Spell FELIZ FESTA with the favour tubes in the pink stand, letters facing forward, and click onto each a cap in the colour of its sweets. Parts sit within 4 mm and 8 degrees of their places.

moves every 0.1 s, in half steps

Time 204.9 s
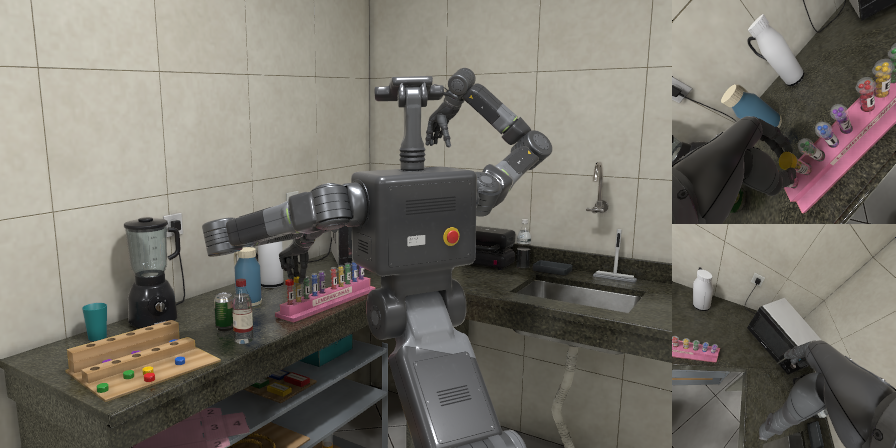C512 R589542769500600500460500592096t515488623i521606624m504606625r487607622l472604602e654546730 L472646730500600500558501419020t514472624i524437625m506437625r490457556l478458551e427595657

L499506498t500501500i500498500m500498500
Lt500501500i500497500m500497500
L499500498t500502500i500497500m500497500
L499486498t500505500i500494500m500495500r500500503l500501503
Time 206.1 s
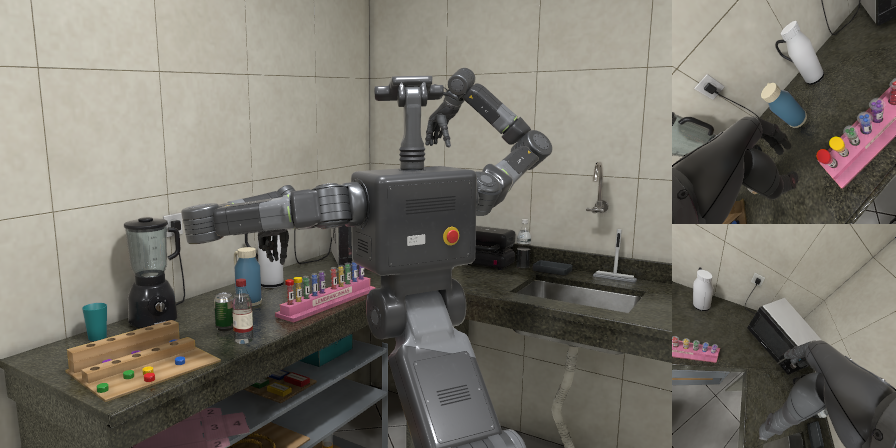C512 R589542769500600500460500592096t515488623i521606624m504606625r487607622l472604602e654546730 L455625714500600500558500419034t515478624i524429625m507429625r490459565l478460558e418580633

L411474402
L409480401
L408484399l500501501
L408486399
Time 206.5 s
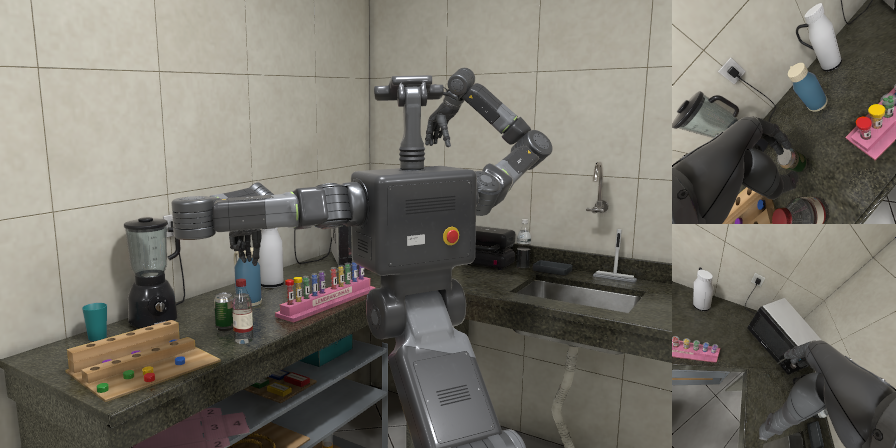C512 R589542769500600500460500592096t515488623i521606624m504606625r487607622l472604602e654546730 L437621694501600500558500419034t515478624i524429625m507429625r490459566l479460559e422570599

L410490400498502501500e569454367
L410492398e577460381
L411494398500500500500e580466399
L411496398e577468417
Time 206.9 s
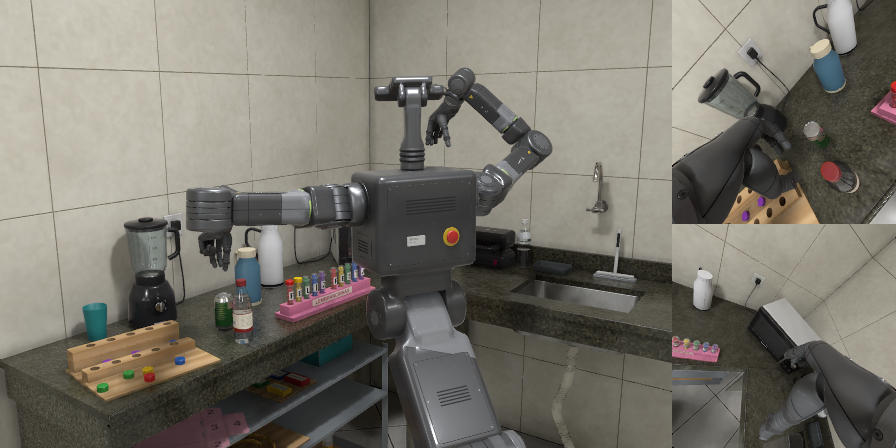C512 R589542768500600500460500592096t515488623i521606624m504606625r487607622l472604602e654546730 L419619673501600500557499418034t515478624i524429625m507429625r490459566l479461560e437561575

L414500399e570474433
L413502397e561484448
L414504394
L416508394498502501500
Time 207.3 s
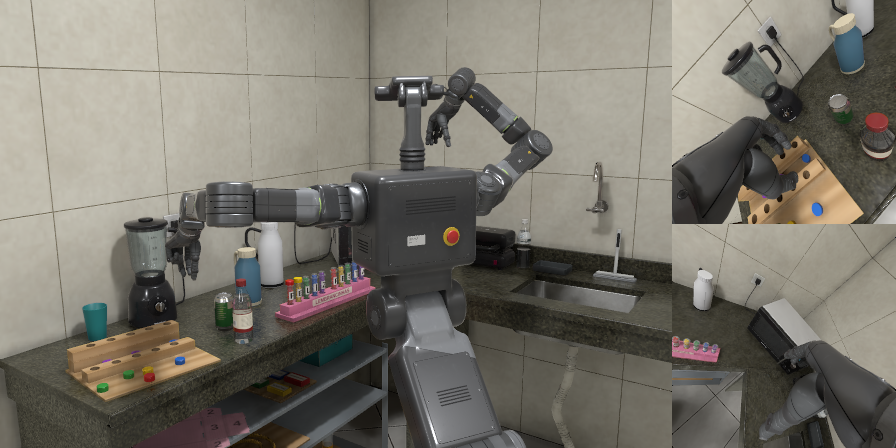C512 R589542768500600500460500592096t515488623i521606624m504606625r487607622l472604602e654546730 L404619655501600500558500418034t515478624i524429625m507429625r490459566l479461560e450558564

L419512395
L422518396e522528480
L423524395
L424530397
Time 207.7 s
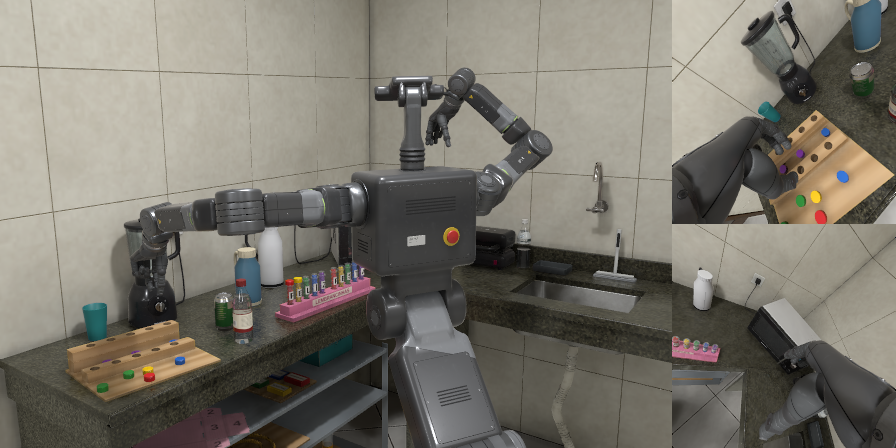C512 R589542768500600500460500592096t515488623i521606624m504606625r487607622l472604602e654546730 L386623630501600500557499418034t515478624i524429625m507429625r490459566l479461560e455562559

L427538398
L430550401
L433562404
L440576414499502503500
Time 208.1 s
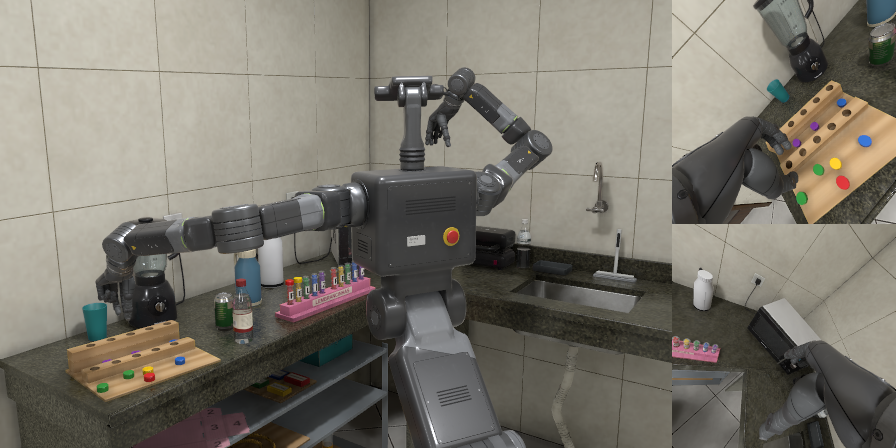C512 R589542768500600500460500592096t515488623i521606624m504606625r487607622l472604602e654546730 L371633610501600500557499418034t515478624i524429625m507429625r490459566l479461560e453571560

L448592424
L459600441
L474600461498500501500
L485586480
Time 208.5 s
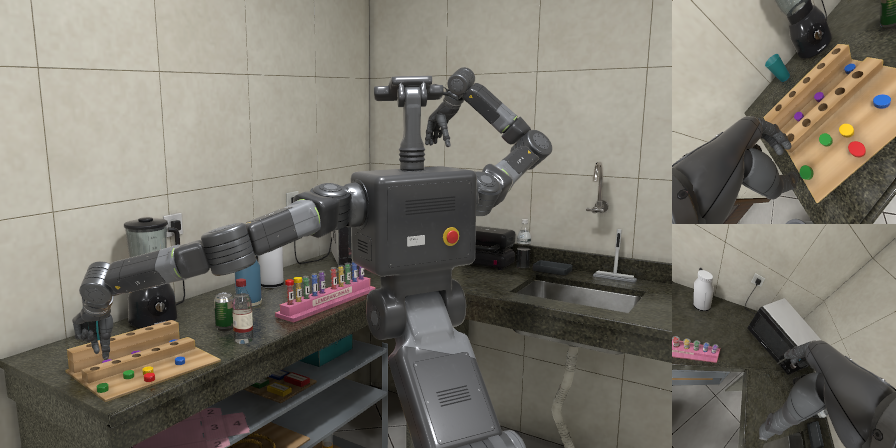C512 R589542768500600500460500592096t515488623i521606624m504606625r487607622l472604602e654546730 L363653597501600500556500417034t515478624i524429625m507429625r490459566l479461560e447583566

L494564491
L499538498
L500516500
hold
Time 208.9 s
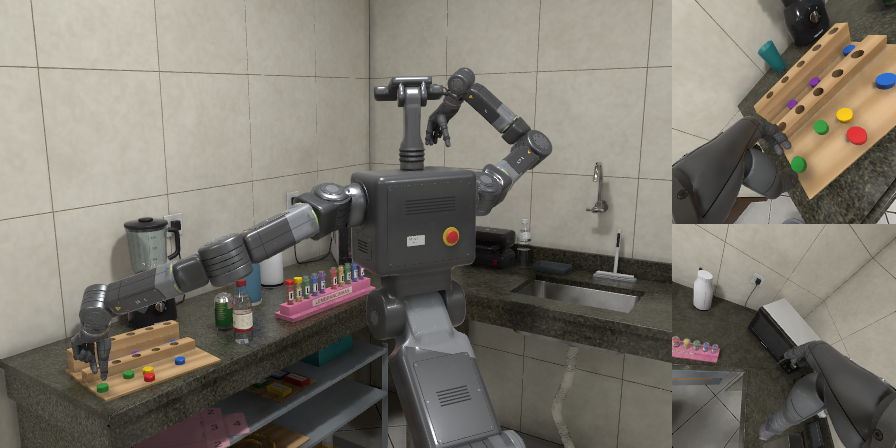C512 R589542768500600500460500592096t515488623i521606624m504606625r487607622l472604602e654546730 L362662596500600500556500417034t515478624i524429625m507429625r490459566l479461560e445588569

hold
hold
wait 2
L502496506
hold
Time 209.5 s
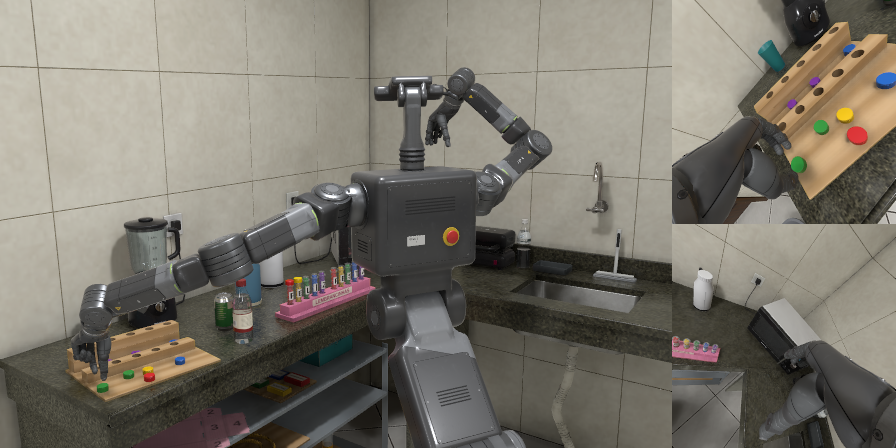C512 R589542768500600500460500592096t515488623i521606624m504606625r487607622l472604602e654546730 L362662596500600500556500417034t515478624i524429625m507429625r490459566l479461560e445588569

hold
hold
L501510504
L501520504502500499500
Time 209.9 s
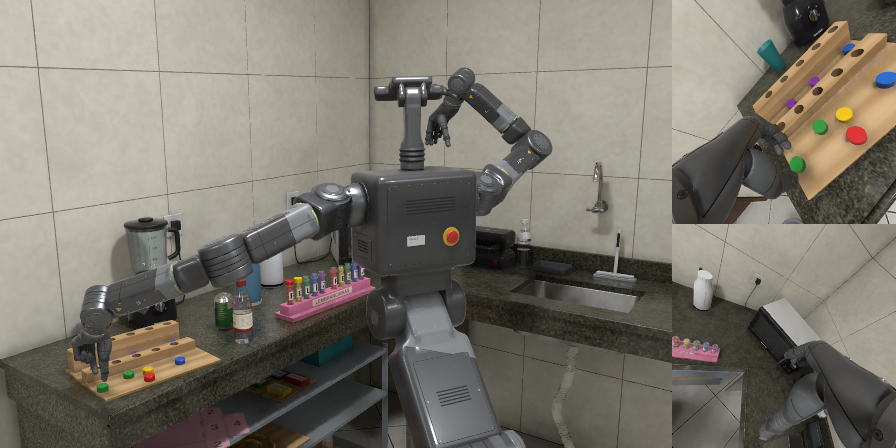C512 R589542768500600500460500592096t515488623i521606624m504606625r487607622l472604602e654546730 L362664596500600500557500417034t515478624i524429625m507429625r490459566l479461560e445588569

L501528504
L501530504
L501528504
L501522502
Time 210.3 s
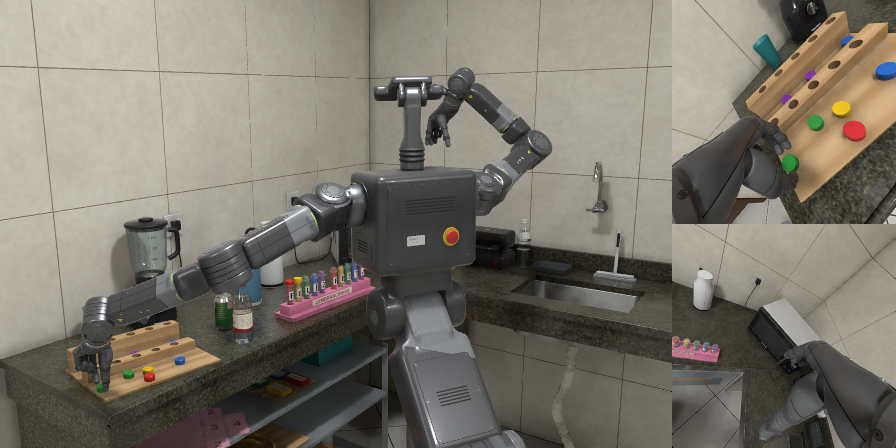C512 R589542768500600500460500592096t515488623i521606624m504606625r487607622l472604602e654546730 L362670596501600501556500417034t515478624i524429625m507429625r490459566l479461560e444592571

L501512502
L501504502
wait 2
Lt500498500i499503500m500502500
Lt500496500i499505500m500504500
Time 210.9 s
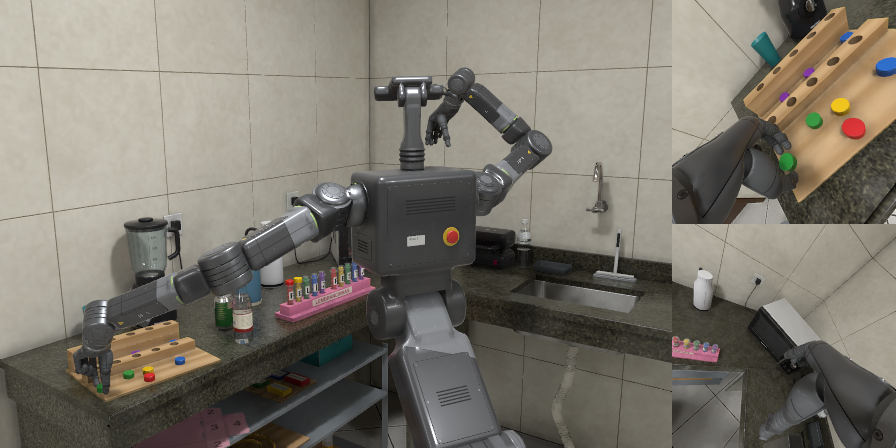C512 R589542768500600500460500592096t515488623i521606624m504606625r487607622l472604602e654546730 L362671596500600500557500417033t515478624i524430625m507430625r490459566l479461560e444594572

Lt500496500i500505500m500504500
Lt500496500i500505500m500504500
Lt500497500i500504500m500504500
Lt500497500i500503500m500504500
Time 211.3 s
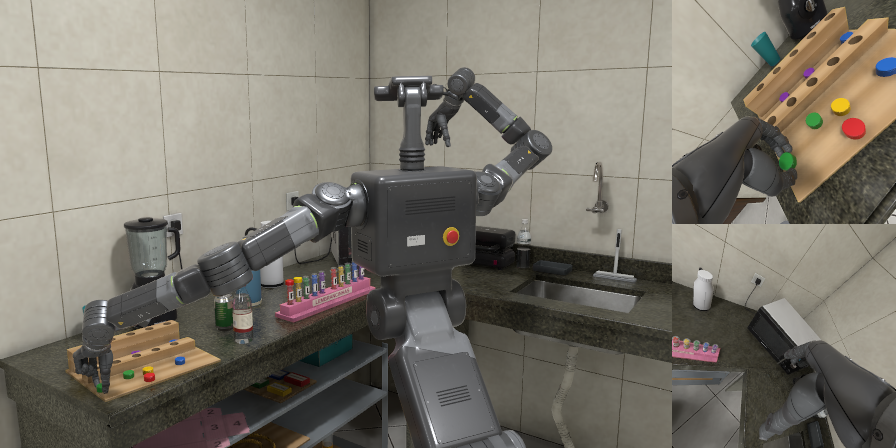C512 R589542768500600500460500592096t515488623i521606624m504606625r487607622l472604602e654546730 L362671596500600500557500417023t515473624i524436626m507435625r490459566l479461560e444594572

Lt500496499i500503499m500501499
Lt501485496i499507498m499506498r500500497l500500498
L501494502t502475492i498512496m499510496l501500497
L501480504498500501500m499511496r500500497
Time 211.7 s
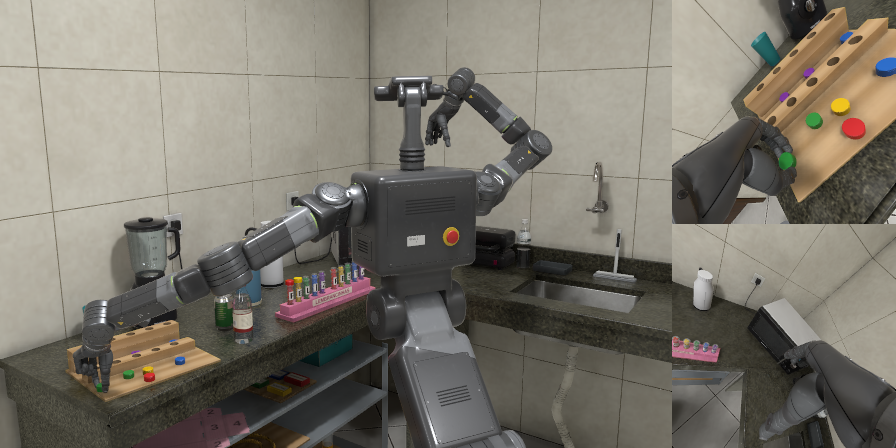C512 R589542768500600500460500592096t515488623i521606624m504606625r487607622l472604602e654546730 L362671596500600500557500418019t515470624i524437625m506436625r490459564l479461558e444594572

L503462503i498513496m500511496r500500497l501499497
L505434507t501480493i498512496r500500497
L510410513t501482494i498511497m500509497r500500497l500500498
L520392529t501484495i498509497m500508497r500500497l500500498
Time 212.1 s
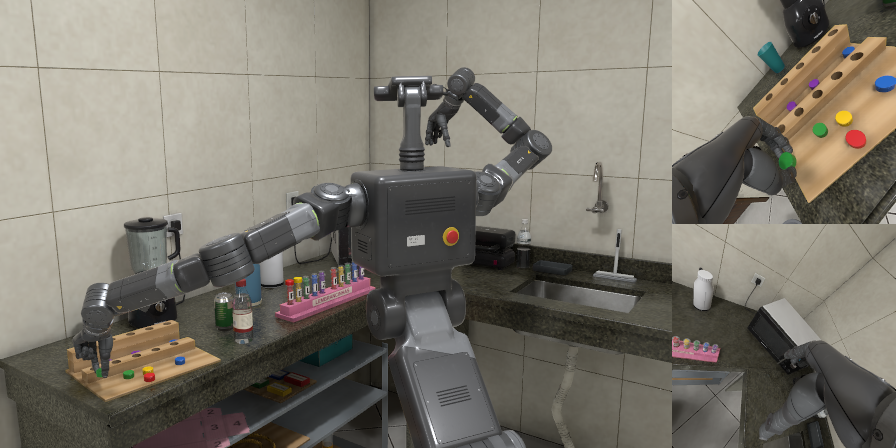C512 R589542768500600500460500592096t515488623i521606624m504606625r487607622l472604602e654546730 L363659597500600500557500418018t515470624i524438625m506436625r490459561l479460555e446586567

L530386542t501485495m500507497l500499498
L539390560500502500500t501487496i499508497r500499497l500499498
L549402573t501487497i499507498m500506498l500499498
L558416586500502500500
